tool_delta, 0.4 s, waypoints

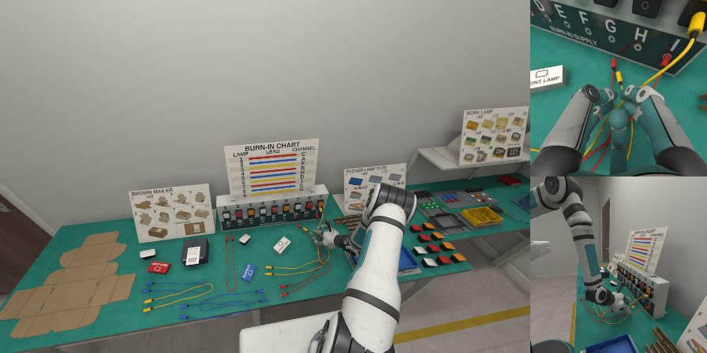R 285 943 630, -44 61 66, 76 64 -8, 20, tips 0 -16 147, 15 -5 147, 10 13 147, 13 -17 93, -15 -5 146. Base. Camera 1010, 0 64 77, 100 0 0

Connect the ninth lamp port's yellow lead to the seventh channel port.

R490490548500499500499t500500500i500500499m500500500r500500500l500500500 B500500500
